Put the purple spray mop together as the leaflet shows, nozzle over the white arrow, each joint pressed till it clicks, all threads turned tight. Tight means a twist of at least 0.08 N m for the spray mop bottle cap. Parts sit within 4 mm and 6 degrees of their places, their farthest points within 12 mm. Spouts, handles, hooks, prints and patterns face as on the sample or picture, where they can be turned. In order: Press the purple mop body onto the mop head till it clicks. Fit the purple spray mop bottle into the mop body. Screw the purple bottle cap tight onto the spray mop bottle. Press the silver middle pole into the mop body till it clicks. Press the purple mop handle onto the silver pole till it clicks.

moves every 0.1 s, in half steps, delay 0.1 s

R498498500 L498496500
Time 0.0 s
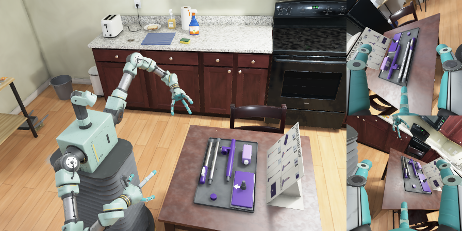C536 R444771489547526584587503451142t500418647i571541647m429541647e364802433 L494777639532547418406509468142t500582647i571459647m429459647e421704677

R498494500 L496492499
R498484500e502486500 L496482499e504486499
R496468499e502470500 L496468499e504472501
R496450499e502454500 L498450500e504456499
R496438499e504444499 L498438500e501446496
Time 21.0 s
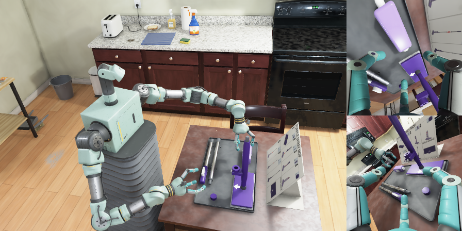C536 R506801515588512546511589456090t500447646i546527646m454527646e389799462 L580817592512596477597483481092t500554646i546473647m454473647e512753642

L507528533533504493500
L504518520523502494500
L501506510
hold
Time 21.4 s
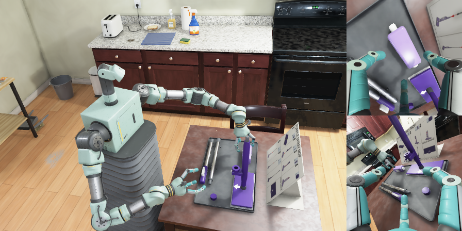C536 R506801515588512546511589456090t500447646i546527646m454527646e389799462 L582822598516599495595483475092t500554646i546473647m454473647e513753640

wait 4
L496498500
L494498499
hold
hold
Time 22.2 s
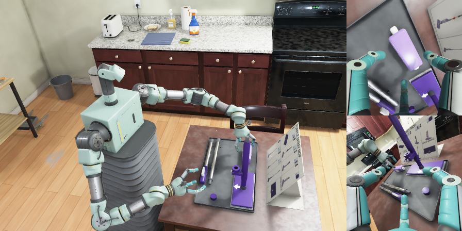C536 R506801515588512546511589456090t500447646i546527646m454527646e389799462 L582823599517598496595483475092t500554646i546473647m454473647e513753640

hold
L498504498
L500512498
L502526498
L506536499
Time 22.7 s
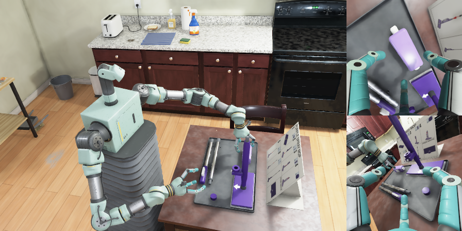C536 R506801515588512546511589456090t500447646i546527646m454527646e389799462 L582824598517599496595483475092t500554646i546473647m454473647e513754639

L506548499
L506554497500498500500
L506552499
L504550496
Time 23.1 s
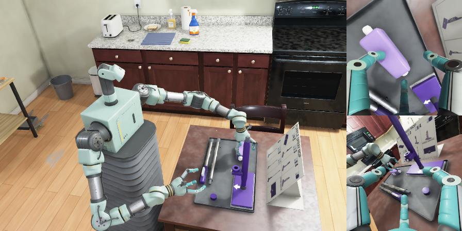C536 R506801515588512546511589456090t500447646i546527646m454527646e389799462 L584831598517599496596483476092t500554646i546472645m454473647e514757633

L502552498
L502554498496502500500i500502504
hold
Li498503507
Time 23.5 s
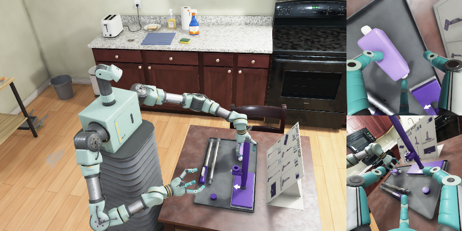C536 R505801514588512546511589456090t500447646i546527646m454527646e389799462 L584832598516599501596484476094t500554646i549470642m454473647e515758628

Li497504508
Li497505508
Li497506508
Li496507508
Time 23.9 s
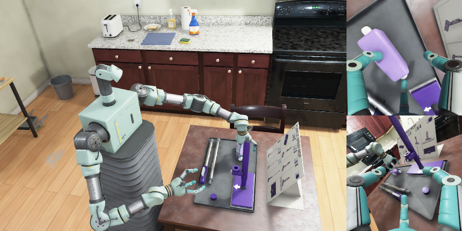C536 R505801514588512546511589456090t500447646i546527646m454527646e389799462 L584832598516599503596485476094t500554646i549469644m454473647e515757626

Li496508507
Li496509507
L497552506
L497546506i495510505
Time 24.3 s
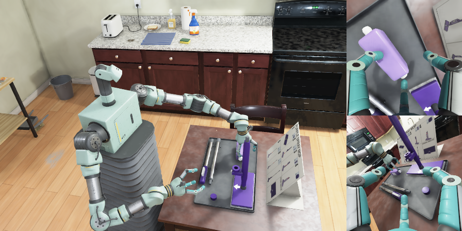C536 R505801514588512546511589456090t500447646i546527646m454527646e389799462 L584832597516599504596486476094t500554646i548470646m454473647e516757626

L495538508
L491518507i495511504e480522546
L487498507
L483478513
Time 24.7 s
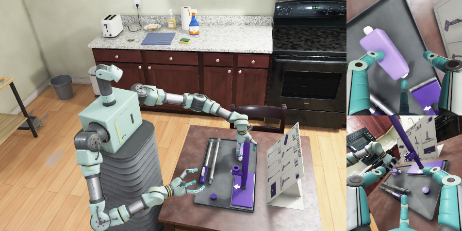C536 R506801514588512547511589456090t500447646i546527646m454527646e389799462 L584831598515599503596486476092t500554646i547473649m454473647e515757630

L476462520486500495500i496508501
L465458529488496495500
L455466536494494497500i502495497
L454492538496492500500i503493496
